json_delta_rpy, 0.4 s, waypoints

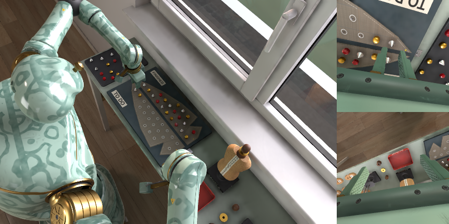R 342 -298 1094, 0 0 -100, 0 100 0, 110. L 446 260 847, 7 3 -100, -18 98 1, 25. Base. Camera 202 -416 1847, 27 42 -87, 90 -44 7

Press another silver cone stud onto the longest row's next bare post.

{"right": {"position": {"x": 0.1, "y": 0.4, "z": 0.1}, "rotation": {"roll": -0.1, "pitch": 0.0, "yaw": 0.0}}, "left": {"position": {"x": -0.7, "y": 163.9, "z": -14.1}, "rotation": {"roll": -0.7, "pitch": 4.4, "yaw": -0.1}}, "base": {"forward": 0.0, "left": -0.1, "turn_left": 0.0}}
